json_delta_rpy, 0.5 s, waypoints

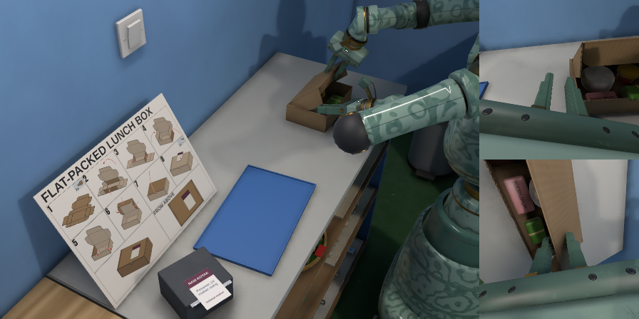R 524 -30 130, 39 -1 -92, 92 -3 39, 23. L 480 135 106, 95 -2 -30, -11 -95 -29, 20. Base. Camera 60 1347 971, 38 -66 -64, -87 -50 0

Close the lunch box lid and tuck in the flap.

{"right": {"position": {"x": -14.6, "y": -0.3, "z": -19.5}, "rotation": {"roll": -0.3, "pitch": -9.6, "yaw": 0.2}}, "left": {"position": {"x": -38.3, "y": 122.6, "z": 1.1}, "rotation": {"roll": 13.1, "pitch": 0.8, "yaw": -9.9}}, "base": {"forward": 0.0, "left": -0.1, "turn_left": 0.0}}
